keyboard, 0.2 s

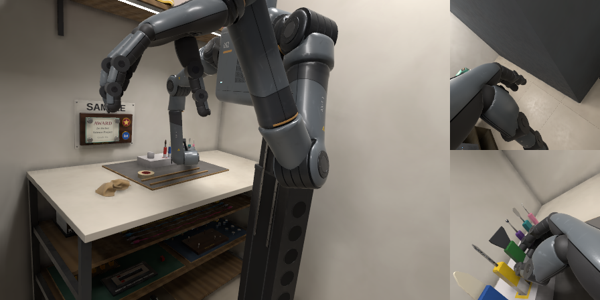R -217 326 1444, -76 21 62, 62 -7 78, 16, tips 17 30 123, 25 64 124, 6 62 125, -14 42 56. L -82 18 346, -1 100 0, 89 1 45, 96, tips 17 13 122, 29 -106 123, 6 -107 125, -18 -107 121. Base. Camera 402, 2 20 98, 99 -11 0

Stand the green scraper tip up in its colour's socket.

R> x1 thumb -1 -13 3 index 0 7 2 middle 0 7 3
